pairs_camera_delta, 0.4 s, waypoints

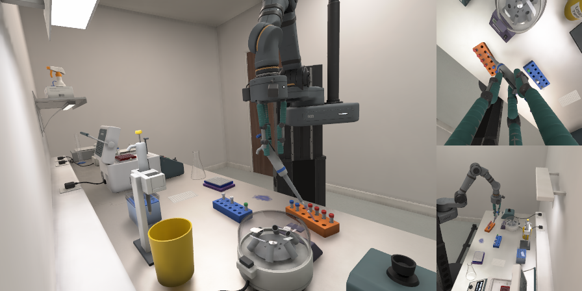R 155 11 632, 10 98 15, -79 17 -58, 31. Base. Camera 364, -8 -98 -17

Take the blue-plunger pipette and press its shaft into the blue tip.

position x=+2 y=+3 z=-1 rotation rx=+0.0 ry=+0.2 rz=+0.1 grip=-31 | base forward=+0 left=+0 turn_left=+0.0
